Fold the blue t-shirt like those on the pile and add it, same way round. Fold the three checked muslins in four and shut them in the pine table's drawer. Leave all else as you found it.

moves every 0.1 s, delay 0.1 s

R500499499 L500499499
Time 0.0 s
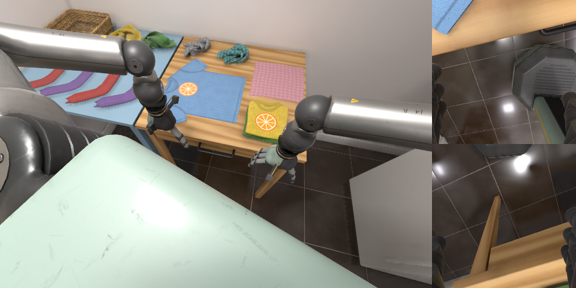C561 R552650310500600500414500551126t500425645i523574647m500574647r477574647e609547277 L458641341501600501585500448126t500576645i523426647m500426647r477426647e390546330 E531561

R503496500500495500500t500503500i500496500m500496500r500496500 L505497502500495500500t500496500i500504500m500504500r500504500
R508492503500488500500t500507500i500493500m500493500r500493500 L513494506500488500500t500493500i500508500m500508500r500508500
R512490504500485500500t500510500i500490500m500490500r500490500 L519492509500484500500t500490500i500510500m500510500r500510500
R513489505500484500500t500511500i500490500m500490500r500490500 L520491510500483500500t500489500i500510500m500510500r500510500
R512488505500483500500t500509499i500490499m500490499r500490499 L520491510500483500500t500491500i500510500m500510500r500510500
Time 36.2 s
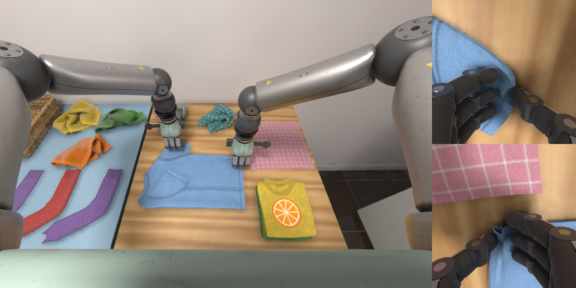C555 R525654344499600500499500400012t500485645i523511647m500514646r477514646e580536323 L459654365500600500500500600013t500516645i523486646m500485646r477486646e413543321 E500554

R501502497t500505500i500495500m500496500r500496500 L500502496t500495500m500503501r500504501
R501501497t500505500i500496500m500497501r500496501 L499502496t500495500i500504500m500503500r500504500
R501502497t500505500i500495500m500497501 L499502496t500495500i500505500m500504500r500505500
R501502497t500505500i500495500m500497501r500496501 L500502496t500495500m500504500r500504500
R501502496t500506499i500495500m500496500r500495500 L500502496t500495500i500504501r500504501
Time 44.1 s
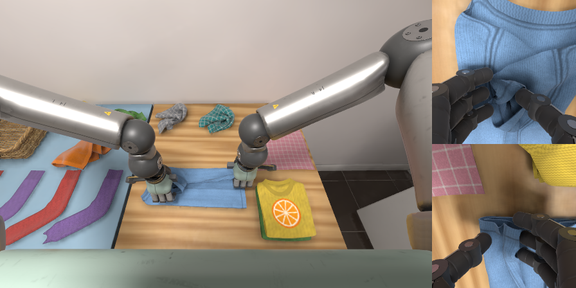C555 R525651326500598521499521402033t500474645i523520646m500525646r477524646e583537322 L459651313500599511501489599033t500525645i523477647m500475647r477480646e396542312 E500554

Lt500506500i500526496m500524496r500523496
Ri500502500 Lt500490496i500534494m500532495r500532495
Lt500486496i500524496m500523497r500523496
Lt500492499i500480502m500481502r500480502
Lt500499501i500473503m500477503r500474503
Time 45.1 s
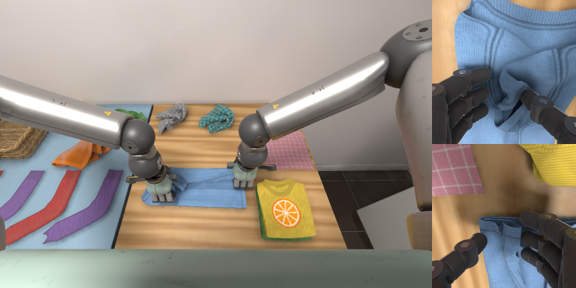C555 R525651326500598521499521402036t500472645i523526647m500526647r477526647e583537322 L459651313500599511501489599035t500528645i523476647m500475647r477475647e396542312 E500554

hold
Li500499500
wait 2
R500500493497500500500 L500500494498500500500
R500500487493500500500 L500500488496500500500
R500500485492500501500 L500500486495500500500
R500500485493500501500 L500499486495500500500
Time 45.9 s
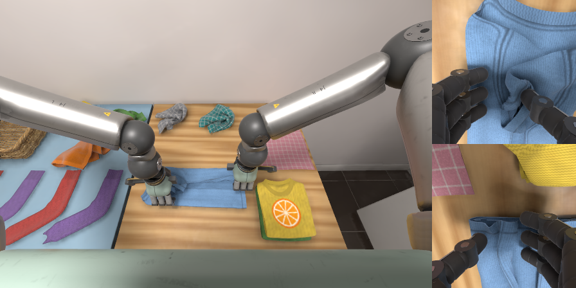C555 R525651323500599516499516401036t500472645i523526647m500526647r477526647e583537322 L459651310500600508501492600036t500528645i523474647m500475647r477474646e396543312 E500554

R500499484493500500500 L500498487
R500497485494500500500 L500497486498500500500
R500497485494500500500 L500496486498500500500
R500496486494500500500 L500496487498500500500
R501493489496500500500 L499493491
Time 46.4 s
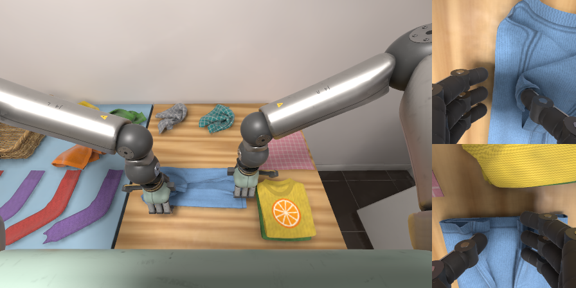C555 R525650315500600503499503400036t500472645i523526647m500526647r477526647e585538321 L459650302500600501501499600036t500528645i523474647m500474647r477474646e396543312 E500554

R502489493498500500500 L498489495499500501500
R501487495 L498487497e497489498
R501485497 L498486498e496486497
R502485497 L497485499
R503485496 L497486499500500500500
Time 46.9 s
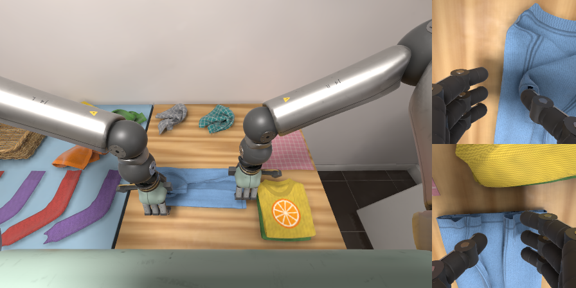C555 R525645312500600500499500400036t500472645i523526647m500526647r477526647e587534320 L458645301500600500501500600036t500528645i523474647m500474647r477474646e395539311 E500554

R502485497 L497486500
R502486497 L498486499
R501491498 L499491499
Re499495499
hold
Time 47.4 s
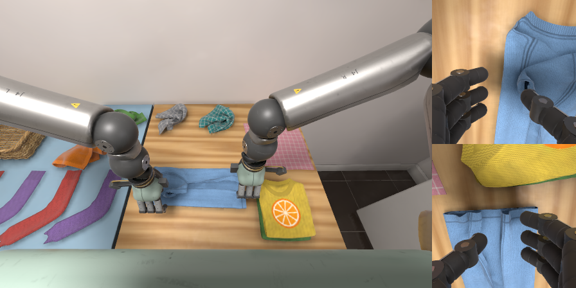C555 R526638311500600500499500400036t500472645i523526647m500526647r477526647e589530319 L456639301500600500501500600036t500528645i523474647m500474647r477474646e392534308 E500554

hold
R506491503 L497491512
R512482508 L495482525
R515479509 L494479530
R515479509 L494479530e493486491
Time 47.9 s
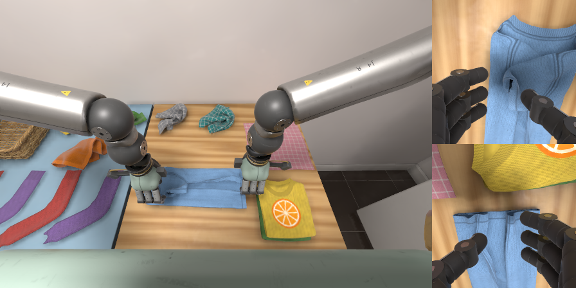C555 R529633313500600500499500400036t500472645i523526647m500526647r477526647e592526316 L455633308500600500501500600036t500528645i523474647m500474647r477474646e389532305 E500554

R514480509 L494479530e497486493
R514481509 L494480530e498489495
R515483510 L496484532500499500500e502493499
R517488511 L499488533e507494504
R519492511 L502492535e511496508
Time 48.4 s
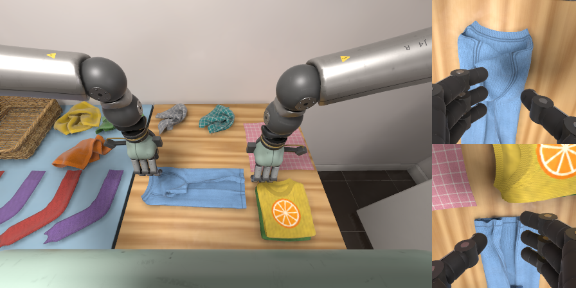C555 R537624319500600500499500400036t500472645i523526647m500526647r477526647e602520309 L452624326500600499500501600036t500528645i523474647m500474647r477474646e387525302 E500554

R519494511 L504494536e513496510
R519495511 L504495536
R519495511 L503495535
R519495511 L503495536
R517495511 L503495533
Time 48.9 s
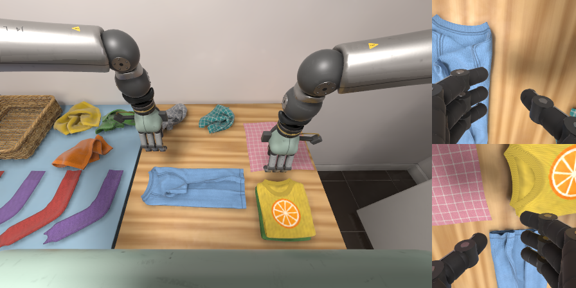C555 R548621325500600500499499400036t500472645i523526647m500526647r477526647e611519303 L453621346500600499500501600036t500528645i523474647m500474647r477474646e395524307 E500554

R510497506 L502497519
hold
L499499499
hold
hold
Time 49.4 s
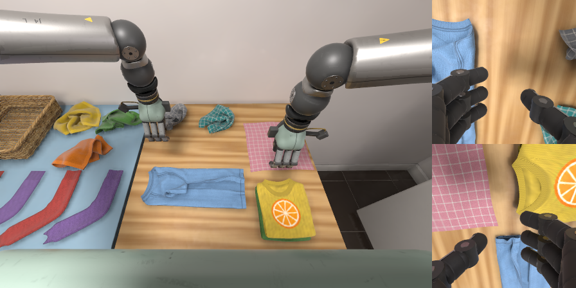C555 R551620328500600499499499400036t500472645i523526647m500526647r477526647e614519300 L454620353500600499500501600036t500528645i523474647m500474647r477474646e399524310 E500554

hold
L503504485498500500500
L505509471496500500500
L505511465496500500500e496504499
L505510465495500500500
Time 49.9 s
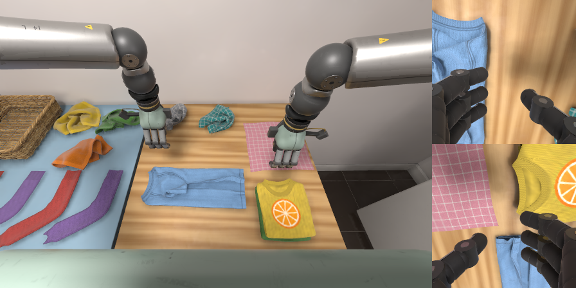C555 R551620328500600500499500400036t500472645i523526647m500526647r477526647e613519300 L455623345500600496500504600036t500528645i523474647m500474647r477474646e398525310 E500554

R500499499 L506510466495500500500
L506511467495500500500
L506511467495500500500
L506510466495500500500
L506510466495500499500
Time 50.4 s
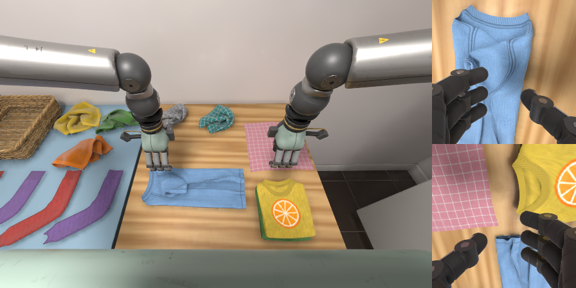C555 R551620328500600500499500400036t500472645i523526647m500526647r477526647e614519301 L458629327499599487500513599036t500528645i523474647m500474647r477474646e396528310 E500554

L506510467495500499500e501507502
L506511466495500500500
L506511466495501500500
L506511467495501500500
L505510469495500500500
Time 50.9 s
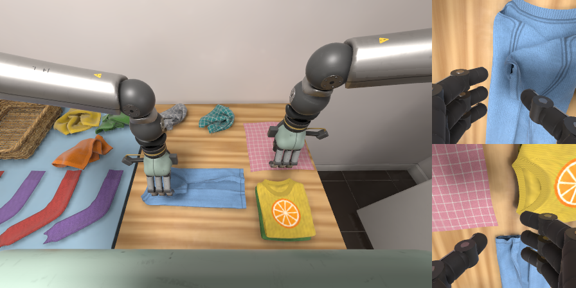C555 R551620328500600500499500400036t500472645i523526647m500526647r477526647e614519301 L461634311500598479501521598036t500528645i523474647m500474647r477474646e396533311 E500554

L503505480
hold
L500500499
hold
hold
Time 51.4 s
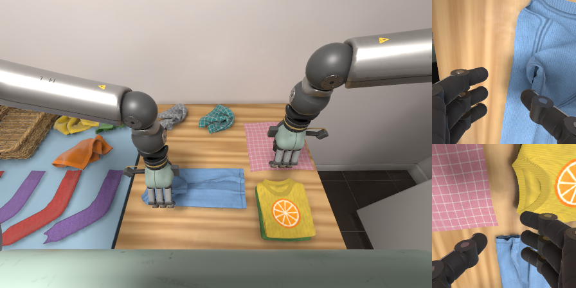C555 R551620328500600500499500400036t500472645i523526647m500526647r477526647e613519301 L463637302500597475501525597036t500528645i523474647m500474647r477474646e397536312 E500554

hold
L500503499
L500507499
L499509498
L499509498
L500509499500500500500
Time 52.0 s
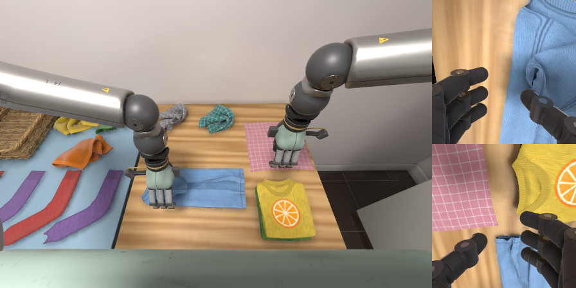C555 R551620328500600500499500400036t500472645i523526647m500526647r477526647e613519301 L463640302500597474501526597036t500528645i523474647m500474647r477474646e397538313 E500554

L500509499e505503503
L500509499
L500509499
L500509498
L500509499
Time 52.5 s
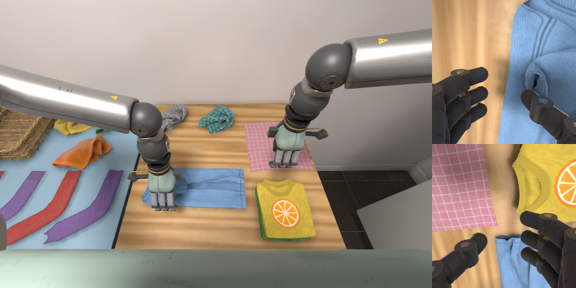C555 R551620328500600500499500400036t500472645i523526647m500526647r477526647e613519301 L463646302500597474501526597036t500528645i523474647m500474647r477474646e399541314 E500554

L499509498500500500500
L499508497
L498506495
L497505493
L496503492
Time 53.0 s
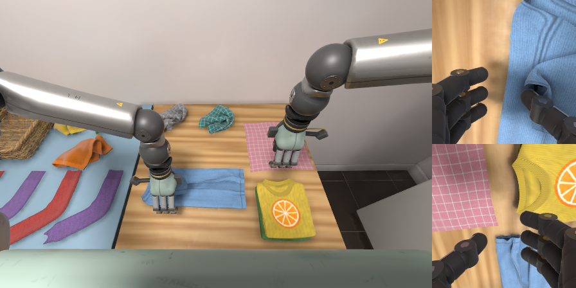C555 R551620328500600500499500400036t500472645i523526647m500526647r477526647e613519301 L462651301500597474501526597036t500528645i523474647m500474647r477474646e399544314 E500554

L495502491
L495501491
L495500491
L494500491
L494500491
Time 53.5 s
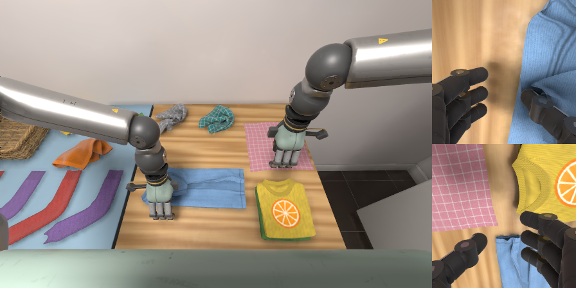C555 R551620328500600500499500400036t500472645i523526647m500526647r477526647e614519301 L460652297500597474501526597036t500528645i523474647m500474647r477474646e397546313 E500554

L494499491
L495498492
L495496494
L496494495
L498492497
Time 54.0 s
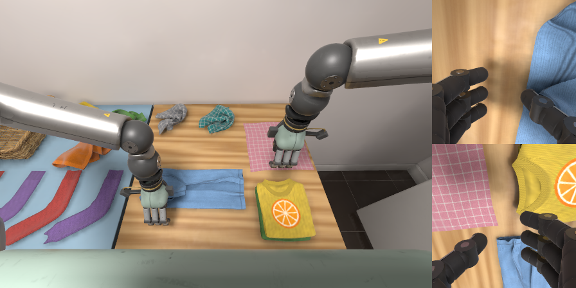C555 R551620328500600500499500400036t500472645i523526647m500526647r477526647e614519301 L457651293500597474501526597036t500528645i523474647m500474647r477474646e393546311 E500554

L499490498
L499490499
L499490499
L499490499
L499490499
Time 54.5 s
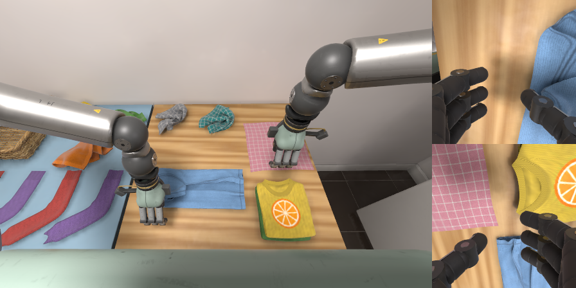C555 R551620328500600500499500400036t500472645i523526647m500526647r477526647e613519301 L456647292500597474501526597036t500528645i523474647m500474647r477474646e392543309 E500554

L499490499
L500490500e501489499
L500490500e501489499
L499490499e500493498
L499494498e498498498
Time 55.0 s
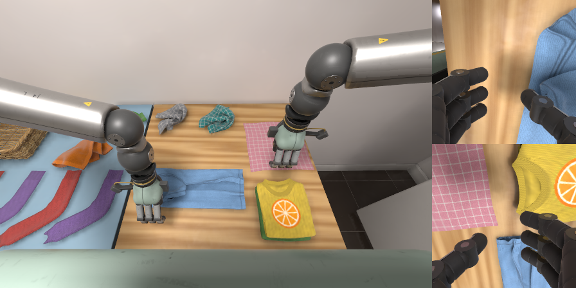C555 R551620328500600500499500400036t500472645i523526647m500526647r477526647e614519301 L456642292500597474501526597036t500528645i523474647m500474647r477474646e391538308 E500554

hold
hold
hold
B499500500
B490500500
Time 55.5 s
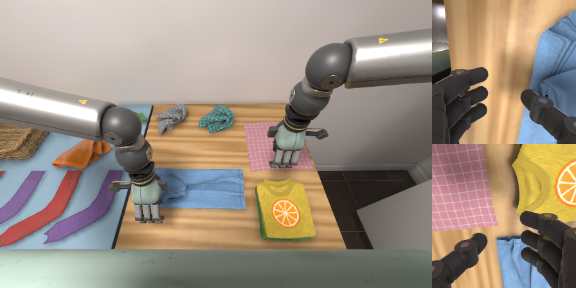C555 R551620328500600500499500400036t500472645i523526647m500526647r477526647e614519301 L455640292500597474501526597036t500528645i523474647m500474647r477474646e390537308 E500554

B476501500
B463502499
B460502499
B467501499
B484501500
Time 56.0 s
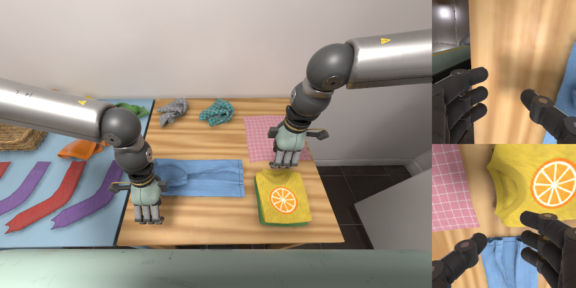C555 R551620327500600500499500400036t500472645i523526647m500526647r477526647e614519300 L455640291500597474501526597036t500528645i523474647m500474647r477474646e390537307 E500554

hold
hold
hold
hold
hold
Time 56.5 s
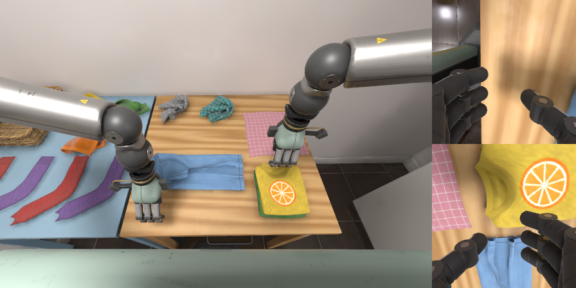C555 R551620328500600499499499400036t500472645i523526647m500526647r477526647e613519299 L455640292500596474501526596036t500528645i523474647m500474647r477474646e390537306 E500554

L500498496
hold
R500501502500500500500
hold
L500499500
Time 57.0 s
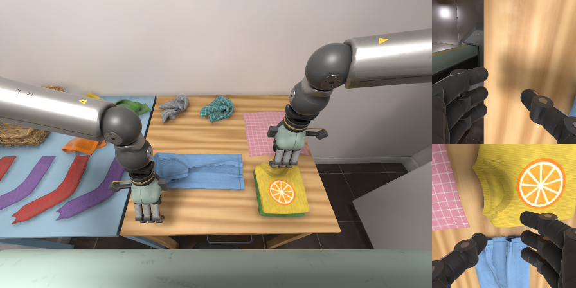C555 R551620328500600500499500400036t500472645i523526647m500526647r477526647e614519301 L455640292500597474501526597036t500528645i523474647m500474647r477474646e390537308 E500554

R497500496500505500500 L506495507502505499500
R494501494501512501500 L514491518504512497500
R492503494501515501500 L518490524504515497500
R492503495500516502500 L518490526504515497500
R492502495501515502500 L518489526504515496500
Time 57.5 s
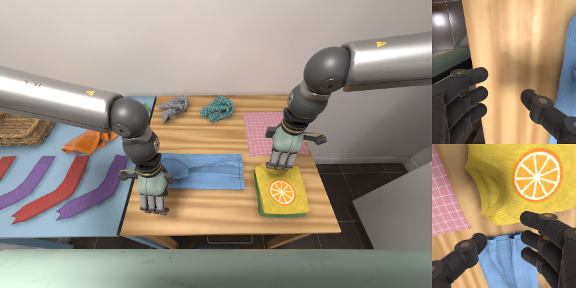C555 R549621327499600501485500401036t500472645i523526647m500526647r477526647e613521302 L460637299499598478516521596036t500528645i523474647m500474647r477474646e395534311 E500554

R492502493501515501500 L517489525504515496500
R491503493500515501500 L517489525505514497500e516489507
R491503494501515501500 L517490525505515497500e517488506
R491503494501515501500 L518490525505515496500
R492503494500515502500e497501503 L518489525504515496500
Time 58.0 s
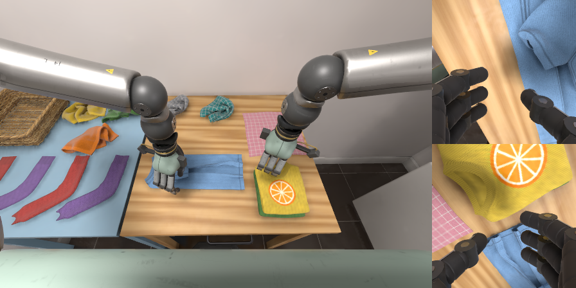C555 R545623324497600502459501409036t500472645i523526647m500526647r477526647e612523304 L469632313500599486541513590036t500528645i523474647m500474647r477474646e404529314 E500554

R492502494501515502500 L517489525504515496500
R492502494501515501500 L517490525505515497500
R491503494500515501500 L518492524504515497500
R490504495501516501500 L521495522503515497500
R489506496502516501500 L524501518501515498500
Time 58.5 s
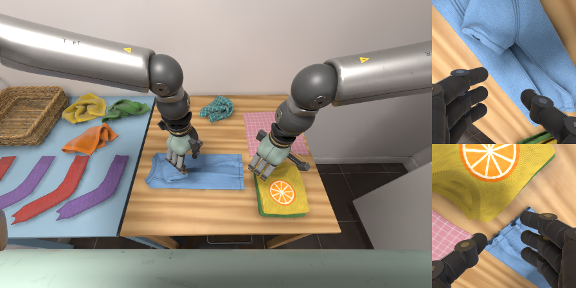C555 R540625321495600504432500426036t500472645i523526647m500526647r477526647e609523306 L480626329504600493568502573036t500528645i523474647m500474647r477474646e412525317 E500554

R487508497502516501500 L526506514499515498500
R487508497501516501500 L527508512499516499500
R487508497501515501500 L527508512499516499500
R487508497502516501500 L528508511499516499500e536503507
R487508497502516501500 L527508511499515499500e537502505
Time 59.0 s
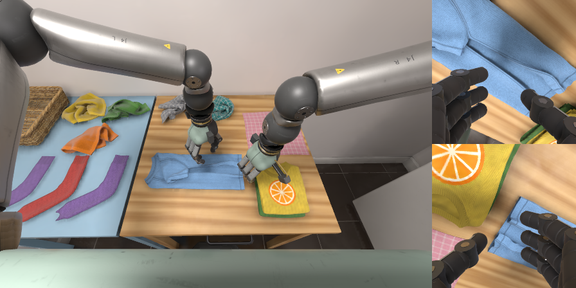C555 R533629320496600509413501450036t500472645i523526647m500526647r477526647e602527311 L495629337504599491587501549036t500528645i523474647m500474647r477474646e428526322 E500554

R487508497502516501500 L527507512499515499500
R487508497502516501500e480504510 L528508512498516499500
R486508498502516500500 L527508512498516499500
R486507498502515500500 L527508512499516499500
R487508497502515501500 L527508512499516499500
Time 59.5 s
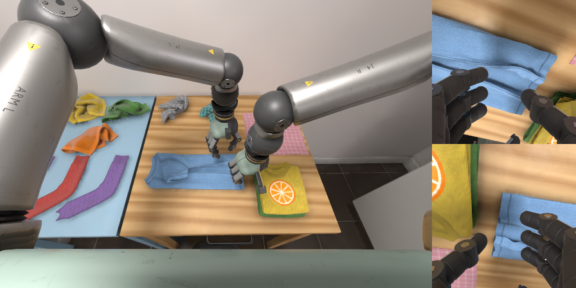C555 R526634319498599513402501479036t500472645i523526647m500526647r477526647e591529317 L510634344502599486598501521036t500528645i523474647m500474647r477474646e449529323 E500554

R487508497502515501500 L527507512499515499500
R491505498501511501500 L518504508500510499500
R496501498 L506501502
hold
hold
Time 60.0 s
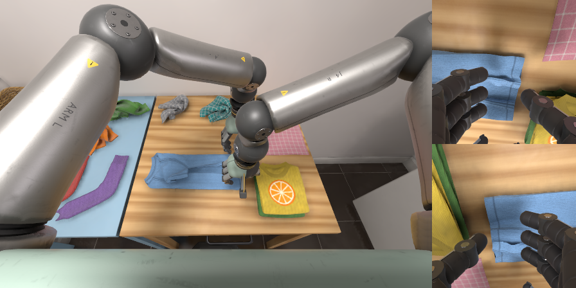C555 R521638319500599516400500501036t500472645i523526647m500526647r477526647e583532321 L521637349499599484600500499036t500528645i523474647m500474647r477474646e465532321 E500554

hold
hold
L499500499
L498500498
hold
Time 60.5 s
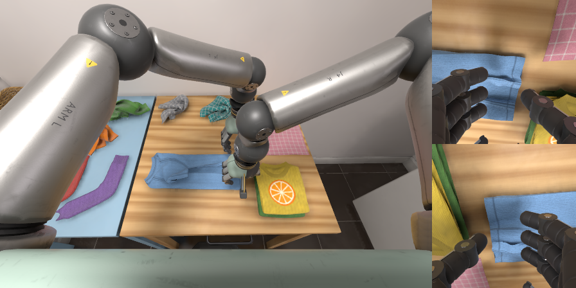C555 R521638319500599516400500500036t500472645i523526647m500526647r477526647e583532321 L521637349500599485600500499036t500528645i523474647m500474647r477474646e464532321 E500554

hold
hold
R499509499499500500500 L499509498501500500500
R499518499498500499500 L499518497502500500500
R499522499497500499500 L499522497503500500500
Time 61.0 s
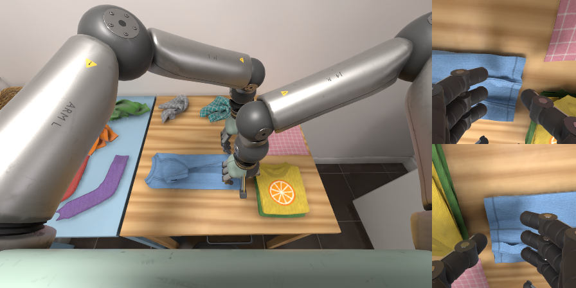C555 R521639319500599515400500500036t500472645i523526647m500526647r477526647e584534321 L521639349500599485600500500036t500528645i523474647m500474647r477474646e464533322 E500554

R498522499497500500500 L499522497503500499500
R498521499497500500500e499515502 L499522496503500499500
R499519498497500500500e498512502 L499519497503500500500
R499512498 L499511498502500500500
hold
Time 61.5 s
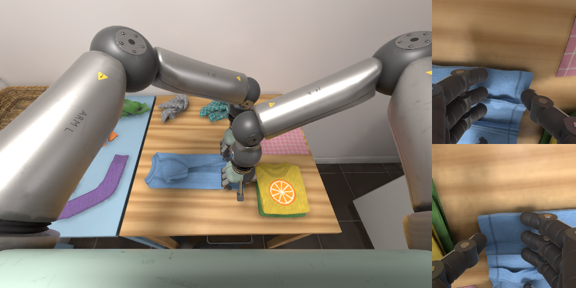C555 R521651318501600509400501500036t500472645i523526647m500526647r477526647e582542322 L521651348500599490600500500036t500528645i523474647m500474647r477474646e464540323 E500554

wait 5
R499499499
hold
hold
L499500498
R499500499 L499501498
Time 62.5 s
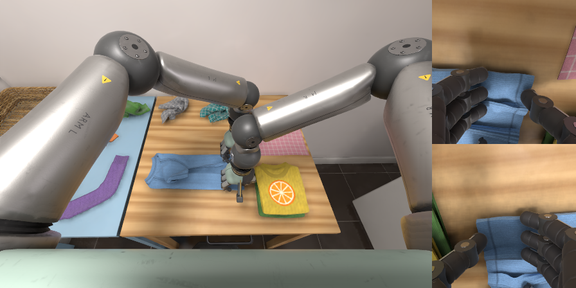C555 R520653318500600509400500500036t500472645i523526647m500526647r477526647e582544323 L521653348500600491600500500036t500528645i523474647m500474647r477474646e464541323 E500554

R499502499 L499502499
R499502499 L499502499
R499502499 L500502499
R499502499 L500502498
R500502499 L499502498
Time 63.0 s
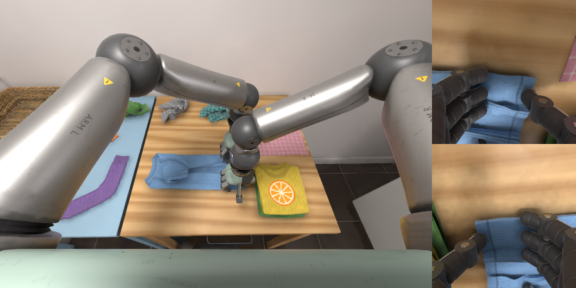C555 R520654318500600509400500500036t500472645i523526647m500526647r477526647e581544323 L521654348500600491600500500036t500528645i523474647m500474647r477474646e464542323 E500554

R500502499 L499502499
L499502499
R499501500 L499502498
R499502500 L499502498
R499502499 L499502498
